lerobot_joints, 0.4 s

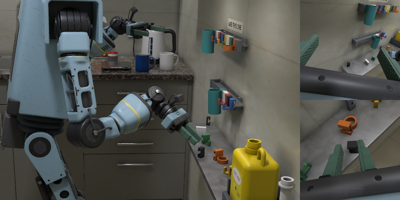R joints 10 16 -23 114 -38 -89 -111, 424 -320 60, 55 -60 -58, -74 -67 0, 27. L joints 21 39 13 121 -82 58 -40, 456 264 370, 59 -80 -7, -80 -59 -9, 110. Torso joints 502. Base. Camera -166 -1626 572, 30 92 -25, 95 -30 2
{"right_j1.pos": 10.5, "right_j2.pos": 16.2, "right_j3.pos": -23.4, "right_j4.pos": 114.2, "right_j5.pos": -37.5, "right_j6.pos": -88.9, "right_j7.pos": -111.2, "right_grip.pos": 25, "left_j1.pos": 20.9, "left_j2.pos": 38.7, "left_j3.pos": 13.0, "left_j4.pos": 121.1, "left_j5.pos": -82.2, "left_j6.pos": 57.9, "left_j7.pos": -40.3, "left_grip.pos": 100, "t1.pos": 502.4, "forward.pos": 0.0, "left.pos": 0.0, "turn_left.pos": 0.0}

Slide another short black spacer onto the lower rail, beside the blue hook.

{"right_j1.pos": 4.9, "right_j2.pos": 27.9, "right_j3.pos": -22.3, "right_j4.pos": 120.2, "right_j5.pos": -25.1, "right_j6.pos": -75.3, "right_j7.pos": -116.4, "right_grip.pos": 25, "left_j1.pos": 20.9, "left_j2.pos": 38.7, "left_j3.pos": 12.9, "left_j4.pos": 121.2, "left_j5.pos": -82.3, "left_j6.pos": 57.9, "left_j7.pos": -40.2, "left_grip.pos": 100, "t1.pos": 502.4, "forward.pos": 0.1, "left.pos": 0.1, "turn_left.pos": 0.0}
